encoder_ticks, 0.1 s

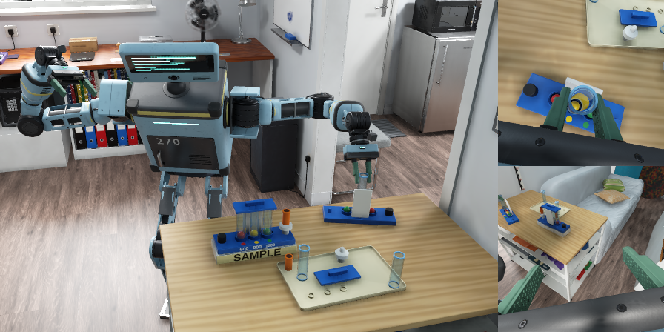R joints 65 75 39 132 -54 85 -2, 305 -296 422, 58 69 -42, 81 -53 25, 110. L joints 129 123 -87 108 -87 62 -7, 327 678 154, 60 10 -79, 16 -99 0, 31. Torso joints 338. Base. Camera 1865 409 975, -89 -7 -46, -9 100 1
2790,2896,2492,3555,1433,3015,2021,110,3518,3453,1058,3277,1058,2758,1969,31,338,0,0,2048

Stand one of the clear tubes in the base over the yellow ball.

2790,2897,2492,3554,1433,3015,2021,110,3516,3455,1051,3280,1056,2751,1970,26,338,0,0,2048
